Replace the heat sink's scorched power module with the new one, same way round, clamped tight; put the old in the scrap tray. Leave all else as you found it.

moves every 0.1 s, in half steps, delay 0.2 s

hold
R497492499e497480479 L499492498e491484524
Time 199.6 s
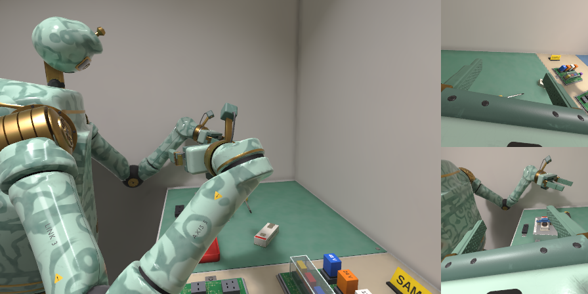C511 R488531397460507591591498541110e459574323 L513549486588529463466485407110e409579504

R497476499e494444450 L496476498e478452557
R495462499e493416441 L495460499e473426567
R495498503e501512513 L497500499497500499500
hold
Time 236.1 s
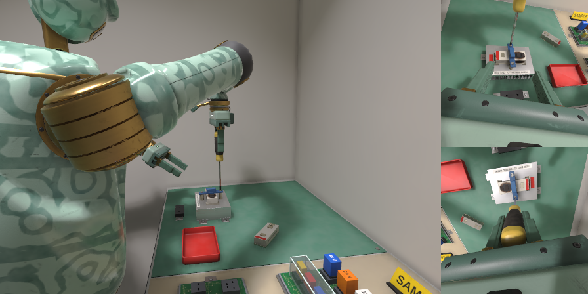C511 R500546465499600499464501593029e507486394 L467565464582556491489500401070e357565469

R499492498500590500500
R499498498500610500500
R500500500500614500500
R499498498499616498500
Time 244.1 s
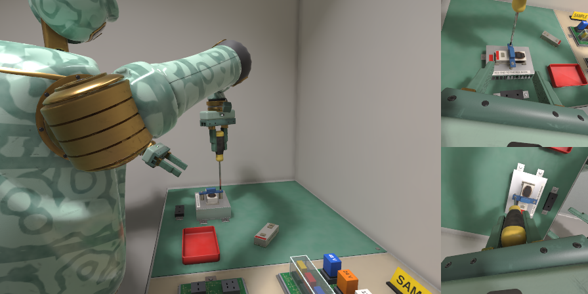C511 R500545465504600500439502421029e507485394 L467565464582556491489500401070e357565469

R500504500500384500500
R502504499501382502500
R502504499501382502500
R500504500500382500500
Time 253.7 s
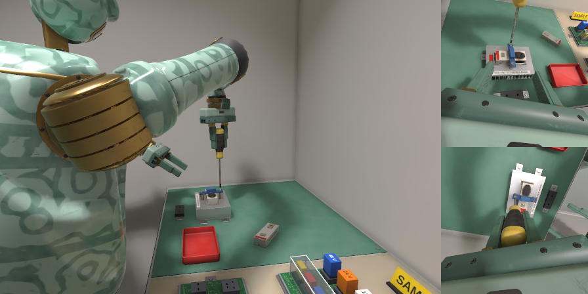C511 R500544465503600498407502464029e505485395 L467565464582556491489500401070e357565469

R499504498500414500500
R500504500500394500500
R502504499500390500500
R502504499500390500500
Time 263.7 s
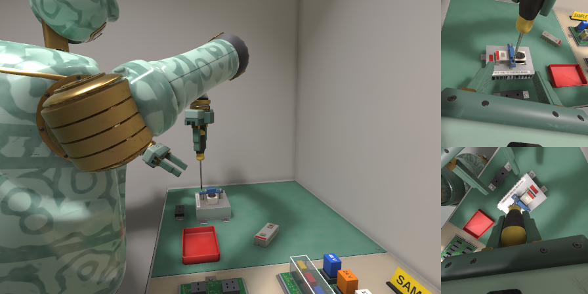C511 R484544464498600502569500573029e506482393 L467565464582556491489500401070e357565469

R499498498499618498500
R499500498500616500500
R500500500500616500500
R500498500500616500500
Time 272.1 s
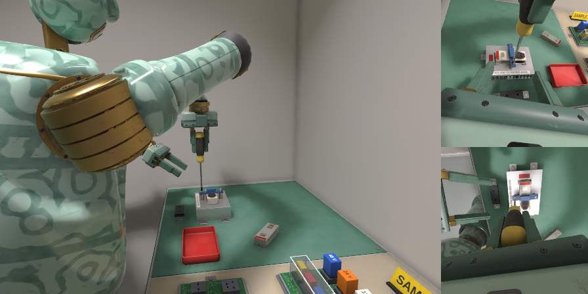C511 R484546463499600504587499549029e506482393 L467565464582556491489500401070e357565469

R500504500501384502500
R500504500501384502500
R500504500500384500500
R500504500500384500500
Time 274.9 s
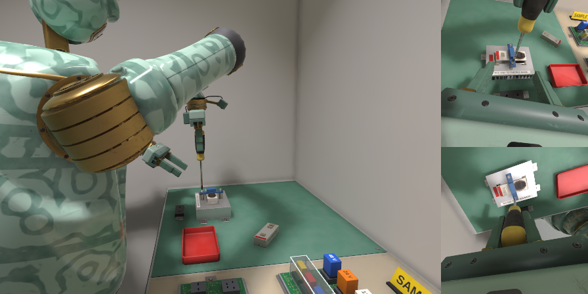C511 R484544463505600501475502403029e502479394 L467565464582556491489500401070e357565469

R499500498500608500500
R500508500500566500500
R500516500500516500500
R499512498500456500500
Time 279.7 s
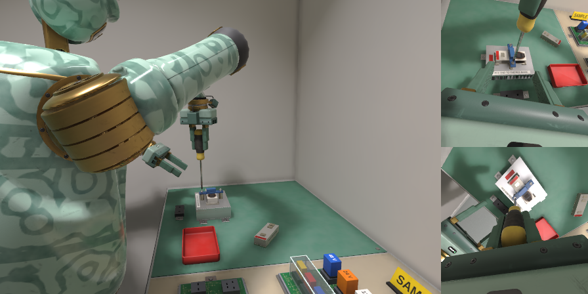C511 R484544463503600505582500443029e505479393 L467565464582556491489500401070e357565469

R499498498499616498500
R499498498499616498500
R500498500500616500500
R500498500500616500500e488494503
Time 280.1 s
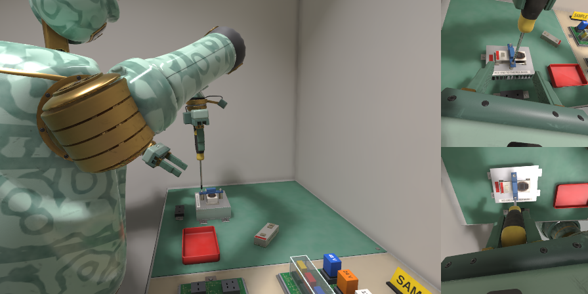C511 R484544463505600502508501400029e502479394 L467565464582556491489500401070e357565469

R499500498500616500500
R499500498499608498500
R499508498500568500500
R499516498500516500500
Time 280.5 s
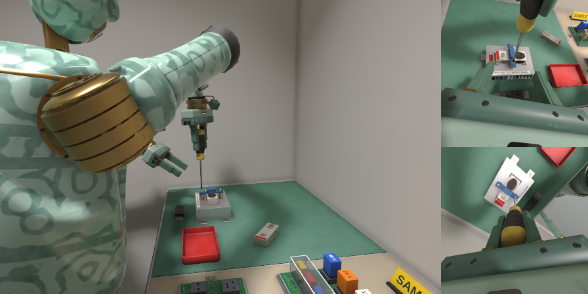C511 R484544463504600498423502436029e500478395 L467565464582556491489500401070e357565469

R501512497500456500500
R500504500500408500500
R500504500500386500500
R500504500500382500500
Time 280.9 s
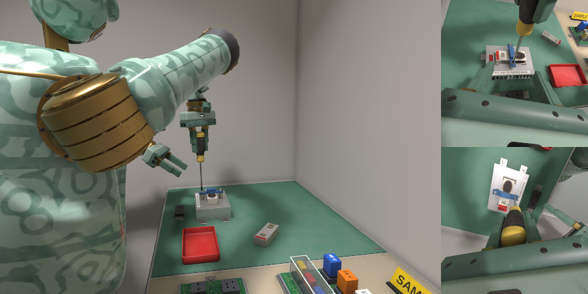C511 R484546463505600499432503427029e501479395 L467564464582556491489500401070e357565469

R500504500500382500500
R502504499500384500500
R502504499501384502500
R500504500500382500500
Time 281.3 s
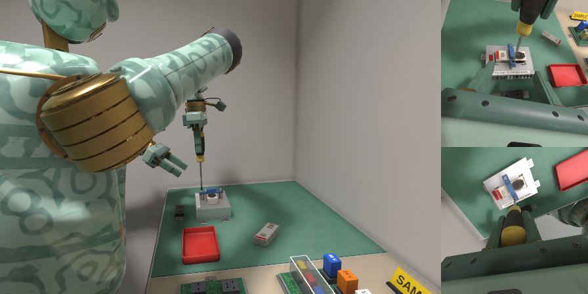C511 R484546463505600502512501401029e503479394 L467565464582556491489500401070e357565469

R500504500500380500500
R500504500500382500500
R500504500500384500500
R500504500500382500500
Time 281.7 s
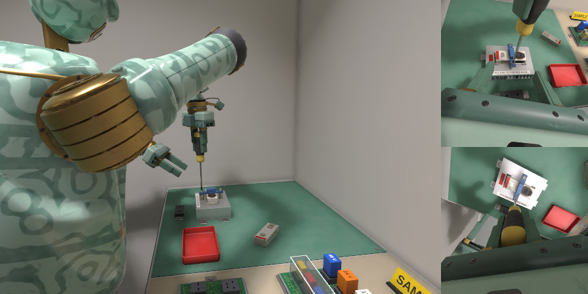C511 R484546463503600504584500445029e505480393 L467565464582556491489500401070e357565469

R500504500500382500500
R502504499501382502500
R502504499501382502500
R500504500502382499500
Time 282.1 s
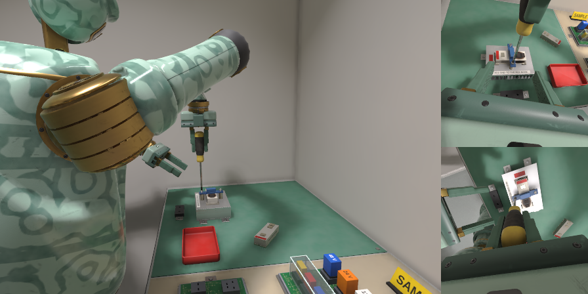C511 R484546463499600504593499538029e506481393 L467565464582556491489500401070e357565469

R500504500502382499500
R500504500500382500500
R500504500500382500500
R500504500501382502500
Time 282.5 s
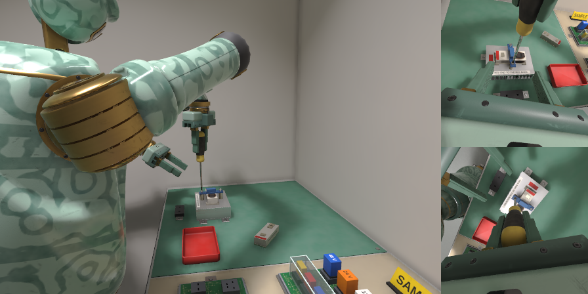C511 R483546463498600502541499591029e505482394 L467565464582556491489500401070e357565469

R500504500501382502500
R500502500501390502500
R500494500500430500500
R500486500502482499500
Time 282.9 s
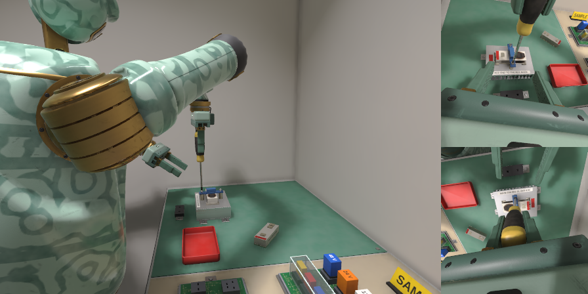C511 R484546463498600499457501590029e504483395 L467565464582556491489500401070e357565469

R500486500502542499500
R499494498500590500500
R499498498500612500500
R500498500500614500500
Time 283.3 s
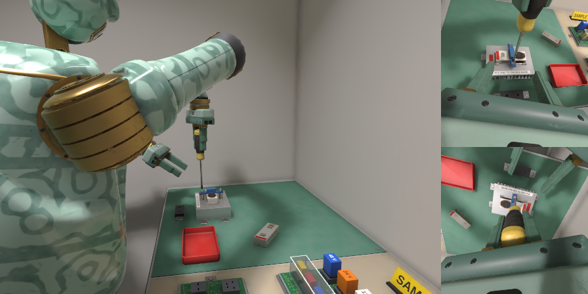C511 R484544463498600499471500596029e504482394 L467564464582556491489500401070e357565469

R502498499500614500500
R500500500500616500500
R500500500502616499500
R500498500502614499500
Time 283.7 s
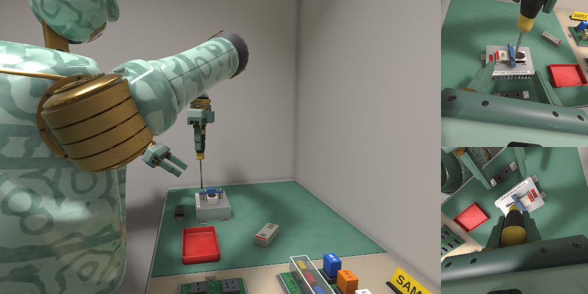C511 R484544463498600502554499584029e505481393 L467565464582556491489500401070e357565469

R499498498500614500500
R499498498500616500500
R500498500500616500500
R502498499500616500500
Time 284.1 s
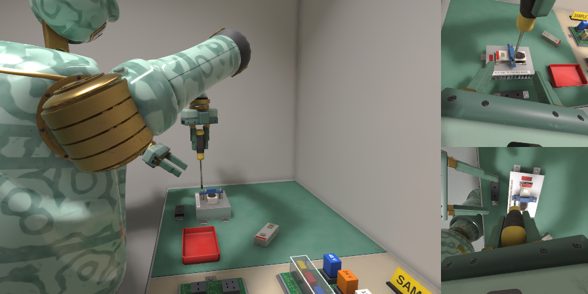C511 R484544463500600505599499514029e506480392 L467565464582556491489500401070e357565469

R501498497499614498500
R499498498499616498500
R497498499500616500500e488492503
R499500498500614500500
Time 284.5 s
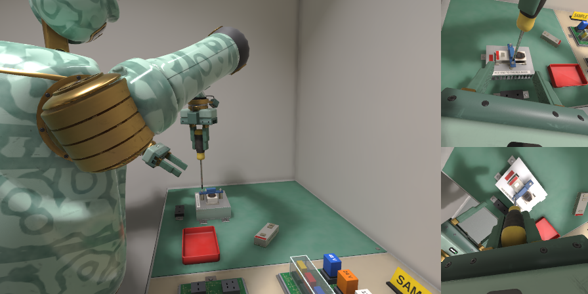C511 R484544463504600504574500433029e504479393 L467565464582556491489500401070e357565469

R501498497500614500500
R499498498500616500500
R497498499500616500500
R499500498499614498500
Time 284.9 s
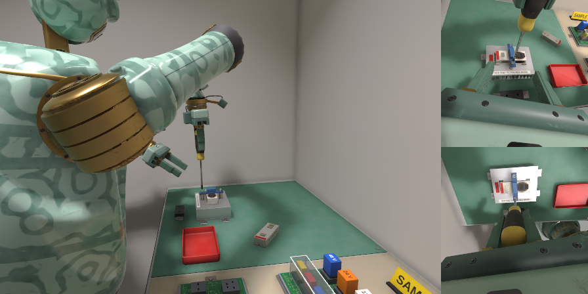C511 R484544463505600502508502400029e502478394 L467565464582556491489500401070e357565469

R499498498499616498500
R499498498500608500500
R499498498500568500500
hold
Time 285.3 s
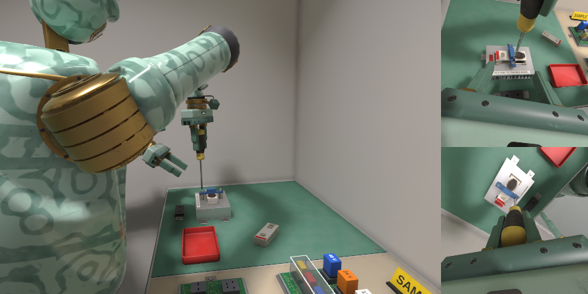C511 R484544463505600499429502430029e500478395 L467565464582556491489500401070e357565469

hold
hold
R499510498500496500500
R499518498500486500500
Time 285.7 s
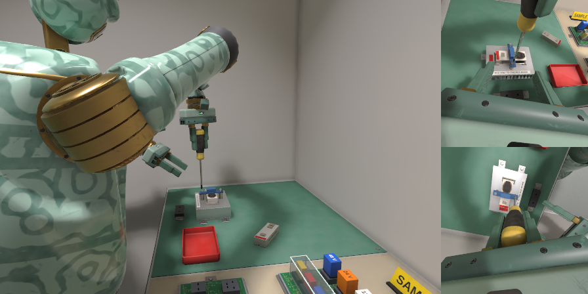C511 R484544463504600498417502445029e500478395 L467565464582556491489500401070e357565469

R502512499500448500500
R502504499500408500500
R500504500500390500500
R501504502500384500500
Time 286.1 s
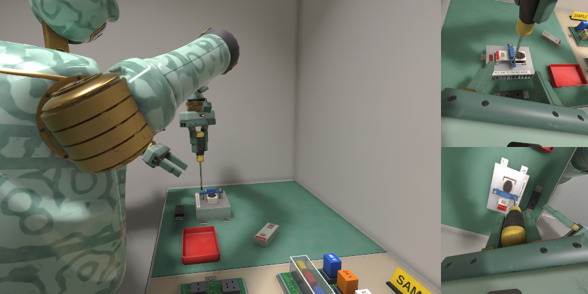C511 R484545463505600499443502418029e501479395 L467564464582556491489500401070e357565469

R501504502500384500500
R503504501502384499500
R503504501503384501500
R501504502503384501500
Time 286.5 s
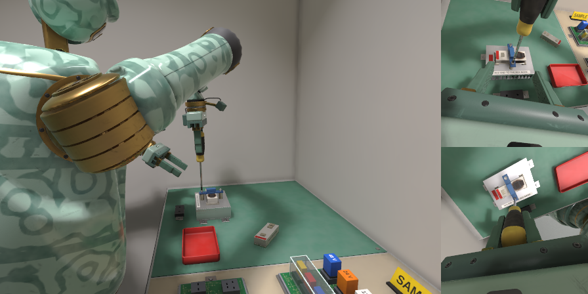C511 R484545463506600502514501401029e503479394 L467565464582556491489500401070e357565469

R501504502502384499500
R499504503502384499500
R501504502503386501500
R501504502503384501500
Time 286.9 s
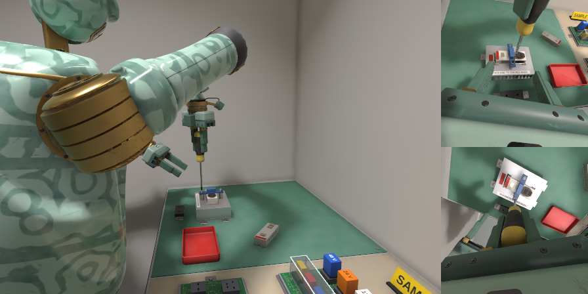C511 R484545463503600505584500446029e505480393 L467565464582556491489500401070e357565469

R499504503503384501500
R499504503503384501500
R498504501503384501500
R500504500501384502500
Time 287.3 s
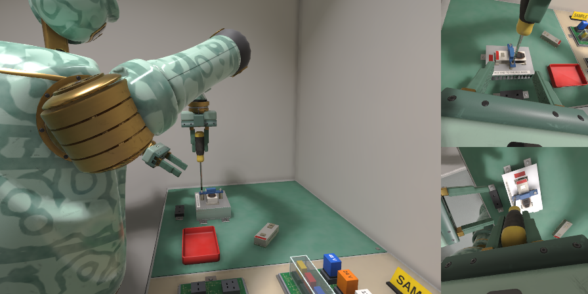C511 R484545463500600505596499529029e506481393 L467565464582556491489500401070e357565469

R500504500501384502500
R500504500501384502500
R500504500502384499500
R500504500500384500500
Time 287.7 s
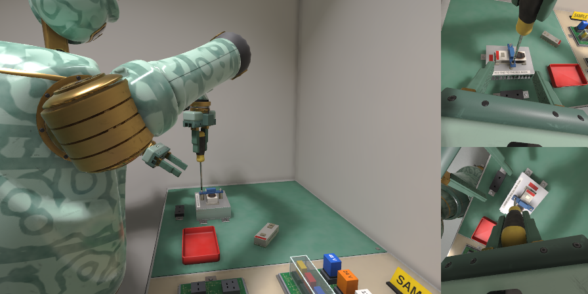C511 R484545463497600502540499592029e506482393 L467565464582556491489500401070e357565469

R500504500501384502500
R500504500501392502500
R500494500503432501500
R500486500502482499500
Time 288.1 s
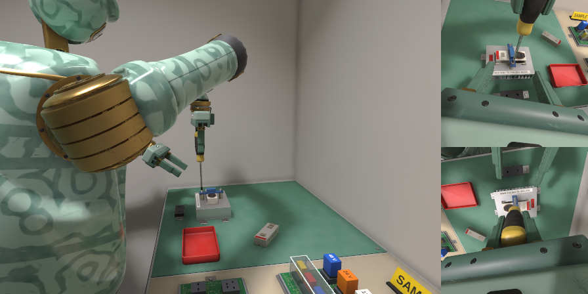C511 R484545463497600498457500590029e504483395 L467565464582556491489500401070e357565469

R500486500500544500500
R499494498500592500500
R500498500500610500500
R500498500500614500500
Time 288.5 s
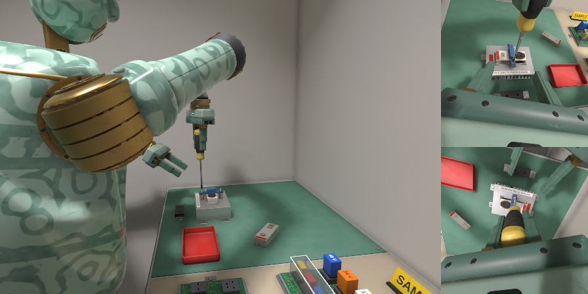C511 R483544463498600499461500592029e504482394 L467565464582556491489500401070e357565469

R500498500500616500500
R499498498500616500500
R499498498500614500500
R500498500500616500500
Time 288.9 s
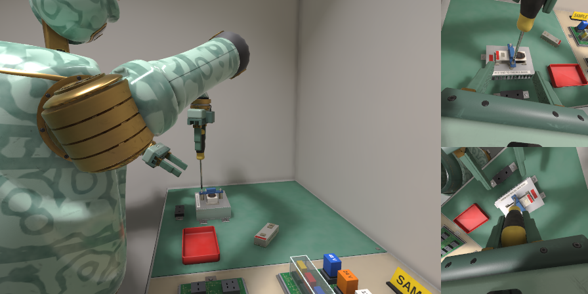C511 R484544463497600503545499589029e506481393 L467565464582556491489500401070e357565469

R500500500500616500500
R502500499500616500500e495488499
R502498499500616500500
R499498498499614498500
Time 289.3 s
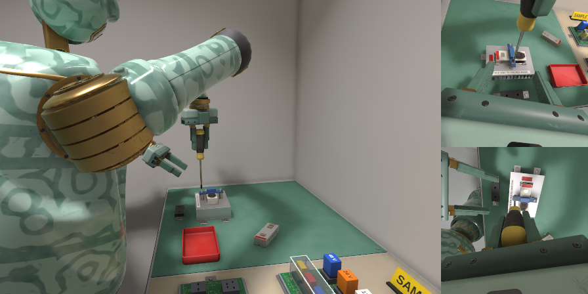C511 R484544463500600506599499513029e506480392 L467565464582556491489499401070e357565469

R499498498499614498500
R501498497500616500500
R501498497500616500500
R499500498500614500500
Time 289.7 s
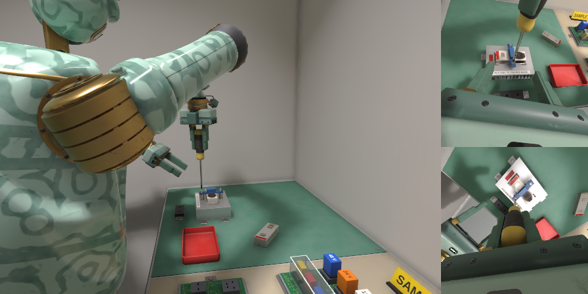C511 R484544463504600505574501433029e504478392 L467565464582556491489500401070e357565469

R497500499500616500500
R499498498500616500500
R501498497500614500500
R499498498500616500500
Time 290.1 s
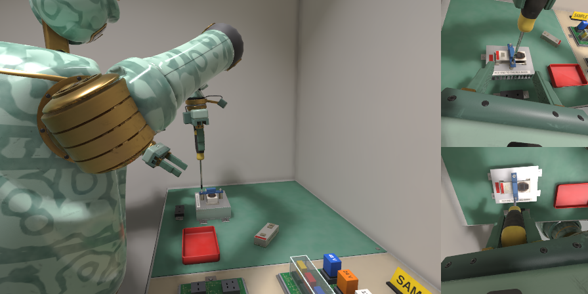C511 R484544463506600503507502400029e501477394 L467565464582556491489500401070e357565469

R499498498498616501500
R499500498498608501500
R499510498500566500500
R499516498500516500500
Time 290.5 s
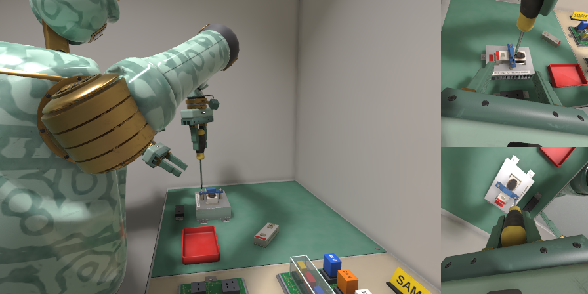C511 R484544463504600498429502430029e500478395 L467565464582556491489500401070e357565469

R500512500500458500500
R500506500500414500500
R500506500502394499500
R500506500502390499500
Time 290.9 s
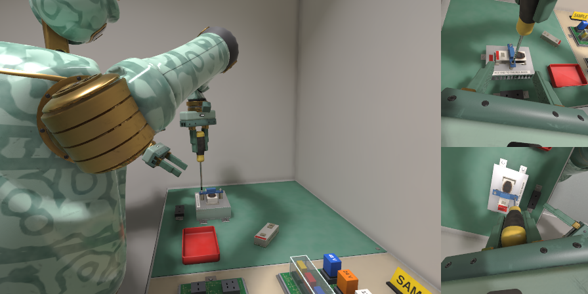C511 R484545463505600498431502428029e500479395 L467564464582556491489500401070e357565469

R501506502500388500500
R501506502500388500500
R501506502501390502500
R501506502503390501500
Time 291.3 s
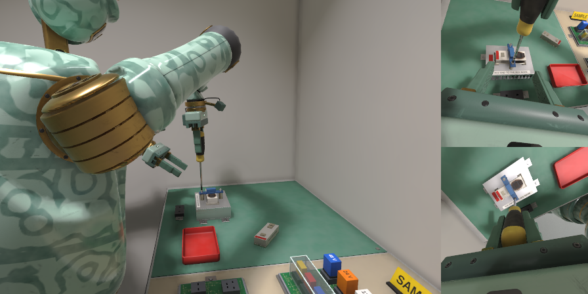C511 R484545463506600502505501400029e502479394 L467565464582556491489500401070e357565469

R500506500503388501500
R499506503502388499500
R499504503502388499500
R499504503501388502500
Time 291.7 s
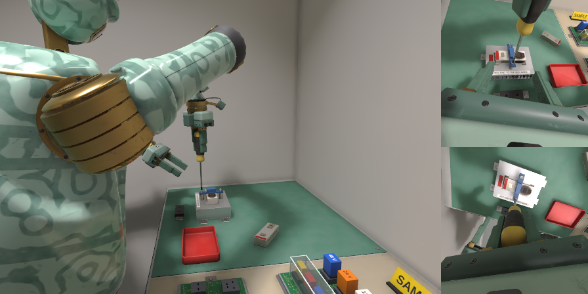C511 R484545463504600505576500435029e504479393 L467565464582556491489500401070e357565469

R500504500501390502500
R500504500503390501500
R498504501503388501500
R498504501501388502500
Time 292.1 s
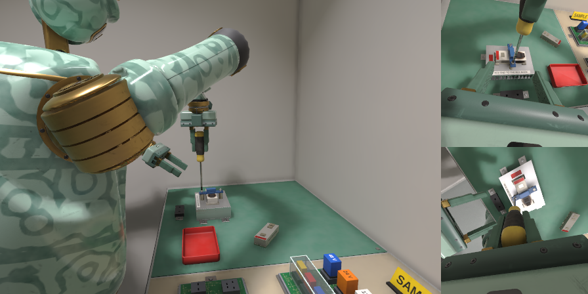C511 R484545463500600505599499511029e506480392 L467565464582556491489500401070e357565469

R498504501501390502500
R500504500503390501500
R499504498503390501500
R497504499500388500500
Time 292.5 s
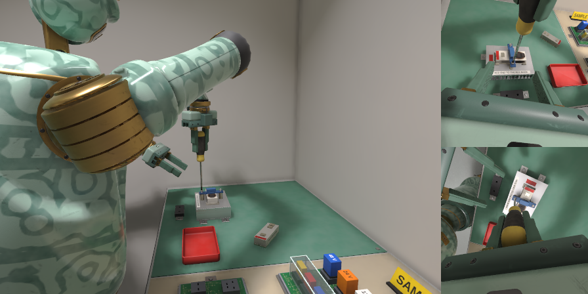C511 R484545463497600503551499586029e506482393 L467565464582556491489500401070e357565469

R498504501500388500500
R500504500501388502500
R499504498501390502500
R499504498501390502500
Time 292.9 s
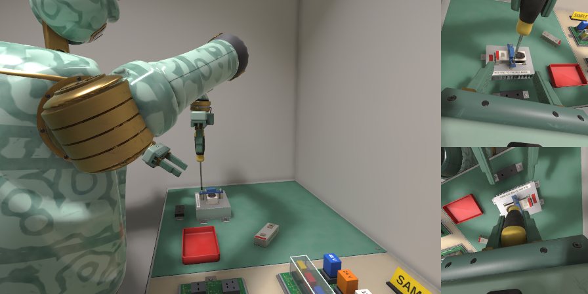C511 R483545463497600499472500596029e504483394 L467565464582556491489500401070e357565469

R499504498500388500500
R500504500500396500500
R500504500500434500500
hold
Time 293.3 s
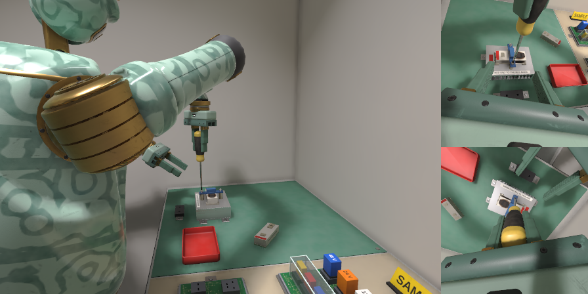C511 R483545463500600497416501554029e502483396 L467565464582556491489500401070e357565469

hold
hold
R500494500
R503482498500500500500 L502500499498498501500
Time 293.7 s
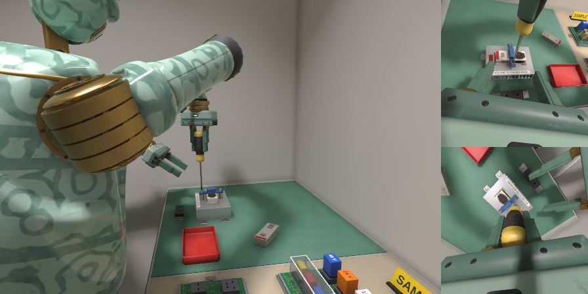C511 R483545463500600497407502538029e502483396 L467565464582556491489500401070e357565469

R515462494501512502500 L506498499499496505500
R531448486500526500500 L512498497499494510495
R559444474500550500500 L523498496500490519500
R583448464500570500500 L533498497500486528480
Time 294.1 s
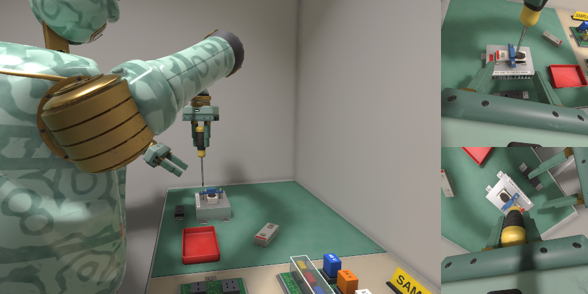C511 R487538462500600497411501546029e504479393 L469564464580559492492498400065e361565471

R603454458500586500500 L542496496501482532500
R608460454500592500500 L544496495500480535485
R602466456500588500500 L539494495500482535500
R591470462499578498500 L533494497500484531500
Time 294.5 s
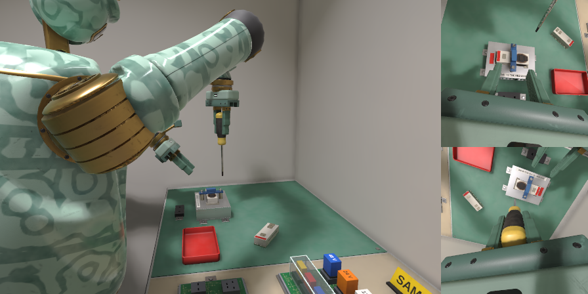C511 R510527452497600500462499592029e514473381 L479564463562578502506498400030e383561481

R567476472497558499500 L524494497500488523500
R541484483500536500500 L515496498501492513500
R518492491500516500500 L507498500501496506500
hold
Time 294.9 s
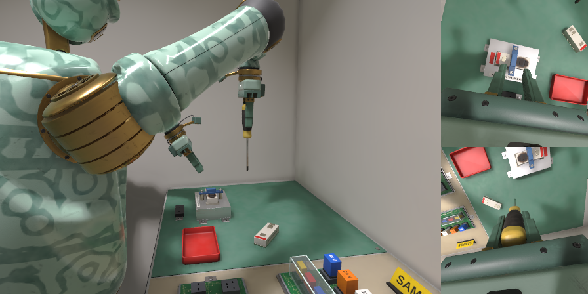C511 R523523446496600501498499600029e519472374 L483563462550586506513500401030e399552486

R497498499499500498500
L497498499
hold
L500500500
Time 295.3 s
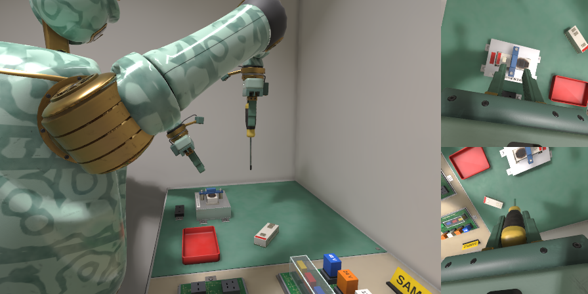C511 R523523446497600500500500600029e519471374 L483563462549587507514500401030e400552486

L504512500
L509526499
L516546500500498500500e499538470
L523562500
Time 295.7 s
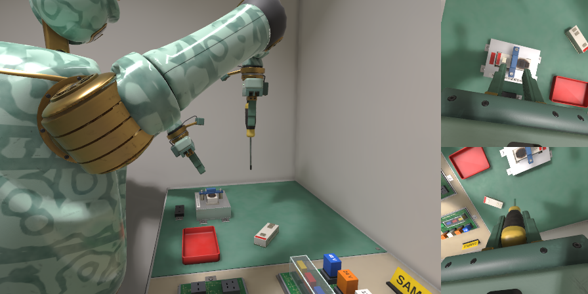C511 R523523446497600500500500600029e519471374 L485567462549587507514500401030e400554484

L525560499
L522550501
L515534502
L509518499
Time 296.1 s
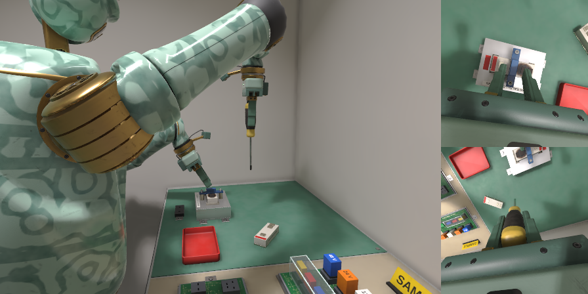C511 R524523446497600500500500600029e519471374 L490579463549587507514500401030e400562478

L504506500
hold
hold
L497498499499500498470
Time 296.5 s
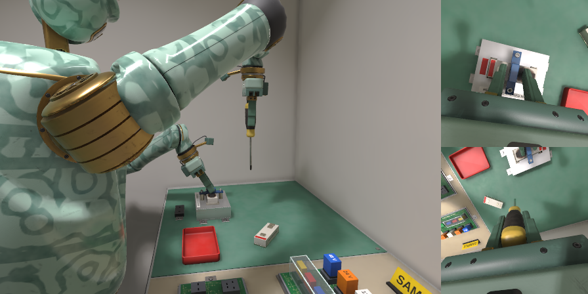C511 R523523446497600500500500600029e519471374 L491581463549587507514500401030e400563477

hold
hold
hold
hold
